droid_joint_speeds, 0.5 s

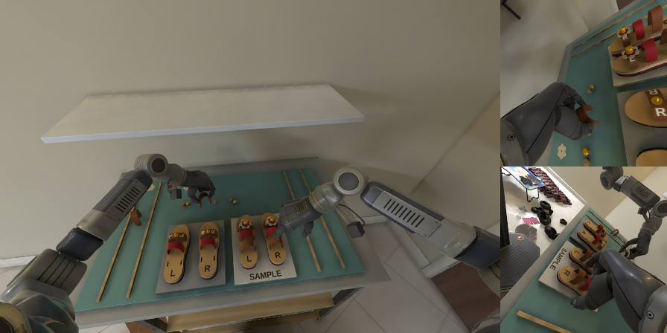R joints 51 71 -90 99 101 -70 -56, 399 -100 139, 0 0 -100, -17 99 0, 43, tips 15 7 125, 15 87 125, 7 43 74, -10 40 66, -22 39 59. L joints 50 55 -70 79 73 -69 -38, 553 196 99, 1 0 -100, -58 82 0, 21, tips 15 -22 124, 16 -71 125, 6 -45 63, -10 -42 56, -22 -41 51. Torso joints 603. Base. Camera 117 4 670, 73 4 -68, 5 -100 0

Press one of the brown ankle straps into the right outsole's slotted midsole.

[0.00, 0.00, 0.00, 0.00, 0.00, 0.00, 0.00, 0.56, 0.000, 0.000, 0.000, 0.000, 0.000, 0.000, 0.000, 0.000, 0.000, 0.000, 0.000, 0.000, 0.000, 0.000, 0.000, 0.39, -0.07, -0.10, 0.80, 0.06, -0.35, 0.18, 0.94, 0.000, 0.000, 0.000, 0.000, 0.000, 0.000, 0.000, 0.000, 0.000, 0.000, 0.000, 0.000, 0.000, 0.000, 0.000, -0.001, 0.000, 0.000, 0.000]
